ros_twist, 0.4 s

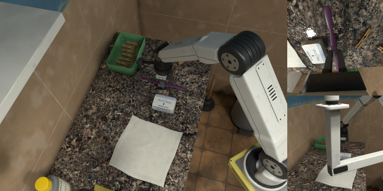R 576 97 975, 0 1 -100, 71 -71 -1, 13. Camera 96 375 1834, 47 -18 -86, -47 -88 -7

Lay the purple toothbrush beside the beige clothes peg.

twist: {linear: {x: 0.006, y: -0.071, z: -0.105}, angular: {x: 0.00, y: 0.00, z: 0.00}}
gripper: {position: 0.000}
